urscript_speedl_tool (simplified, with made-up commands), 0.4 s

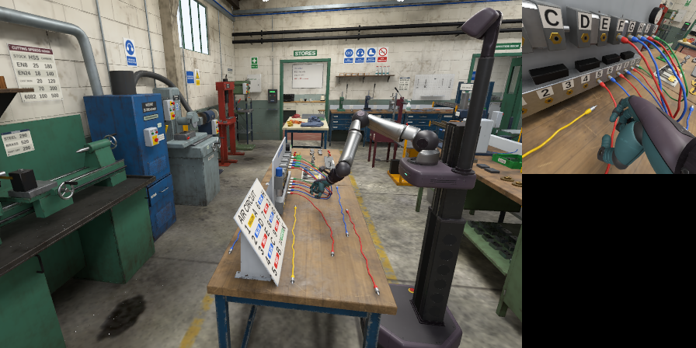R 285 614 1472, -39 91 -13, -32 0 95, 14, tips 18 26 107, 17 68 108, 7 43 74, -10 40 66, -21 39 60. Base. Camera 709, -1 31 95, 100 2 0

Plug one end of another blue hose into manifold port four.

speedl(in_tool([-0.013, -0.187, 0.001, 0.30, -0.02, -0.66]), a=5)
rq_move(217)
set_thumb([0.000, 0.000, 0.000])
set_index([0.000, 0.000, 0.000])
set_middle([0.000, 0.000, 0.000])
set_ring([0.000, 0.000, 0.000])
set_little([0.000, 0.000, 0.000])
set_base([0.000, 0.000, 0.000])
